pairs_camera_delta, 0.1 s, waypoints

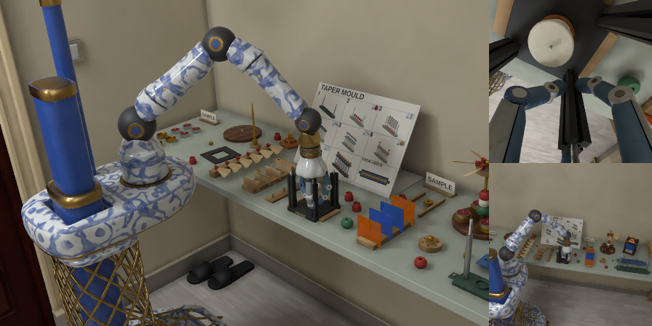R 204 113 1694, 11 91 40, 65 24 -72, 16, tips 0 -14 146, 15 8 147, -16 8 147. Base. Camera 891, -8 -90 -42

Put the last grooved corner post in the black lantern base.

position x=+0 y=+1 z=+1 rotation rx=+0.0 ry=+0.0 rz=-0.1 grip=+3 thumb thumb_x=+0 thumb_y=-2 thumb_z=+0 index index_x=+1 index_y=+1 index_z=+0 middle middle_x=-1 middle_y=+1 middle_z=+0 | base forward=+0 left=+0 turn_left=+0.0
